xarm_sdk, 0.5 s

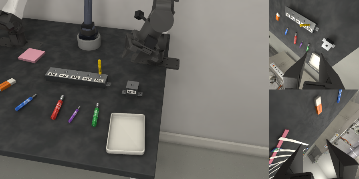R 292 -302 106, 75 3 -66, 42 74 53, 75. L 273 226 145, 24 -42 -87, -18 86 -47, 40. Camera 916 328 585, -74 -9 -66, -16 99 4
right.set_servo_cartesian([291.8, -302.0, 106.2, 141.3, 32.8, 126.6])
right.set_gripper_position(850)
left.set_servo_cartesian([273.2, 226.2, 144.6, -151.8, 7.7, -163.9])
left.set_gripper_position(453)

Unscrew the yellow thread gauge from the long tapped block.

left.set_servo_cartesian([260.6, 176.2, 144.2, -168.6, 16.5, -220.8])
